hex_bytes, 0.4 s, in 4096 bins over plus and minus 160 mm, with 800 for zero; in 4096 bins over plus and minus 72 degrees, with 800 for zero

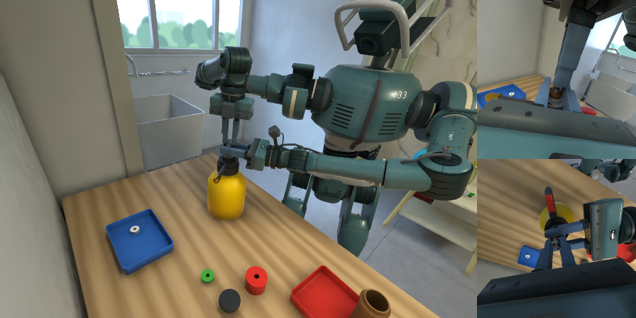R -5 272 588, -1 100 0, 97 1 -24, 16. L -14 300 587, -97 0 25, 25 0 97, 23. Base. Camera 534, 4 50 87, 100 -7 0

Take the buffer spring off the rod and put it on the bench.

7FE7FF774800800800E48800800800800800800D71800800800
